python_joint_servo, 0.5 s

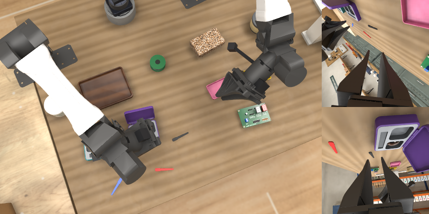R joints 14 23 94 49 52 -68, 441 -132 937, 4 65 -76, -100 6 0, 22. L joints 7 15 109 23 40 -3, 427 122 970, 24 -81 -54, 54 58 -62, 22. Camera 570 -152 1817, -22 12 -97, 47 88 0
right.servo_j([0.239, 0.408, 1.643, 0.847, 0.902, -1.193])
right.gripper.move(0.022)
left.servo_j([0.130, 0.267, 1.907, 0.405, 0.696, -0.057])
left.gripper.move(0.022)

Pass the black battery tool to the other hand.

right.servo_j([0.030, 0.282, 1.776, 0.921, 0.724, -1.380])
left.servo_j([0.257, 0.383, 1.755, 0.469, 0.735, -0.356])
